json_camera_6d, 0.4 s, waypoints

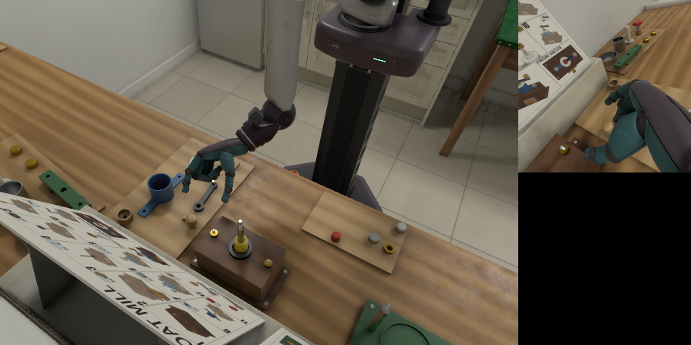R -117 42 783, -23 97 -6, -96 -22 15, 51, tips 15 1 124, 15 92 126, 6 43 74, -10 40 66, -22 39 60. Base. Camera 730, 3 -67 -74
{"arm": {"position": [-0.117, 0.042, 0.783], "rotation": [-0.136, -0.097, -0.986, -0.963, -0.222, 0.155], "gripper": 0.051, "thumb": [0.015, 0.001, 0.124], "index": [0.015, 0.092, 0.126], "middle": [0.006, 0.043, 0.074], "ring": [-0.010, 0.040, 0.066], "little": [-0.022, 0.039, 0.060]}, "base": [0.000, 0.000, 0.000]}

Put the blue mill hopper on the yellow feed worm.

{"arm": {"position": [-0.229, -0.027, 0.871], "rotation": [-0.199, -0.108, -0.974, -0.934, -0.280, 0.222], "gripper": 0.051, "thumb": [0.015, 0.001, 0.124], "index": [0.015, 0.092, 0.126], "middle": [0.007, 0.043, 0.074], "ring": [-0.010, 0.040, 0.066], "little": [-0.022, 0.039, 0.060]}, "base": [0.000, 0.000, 0.000]}
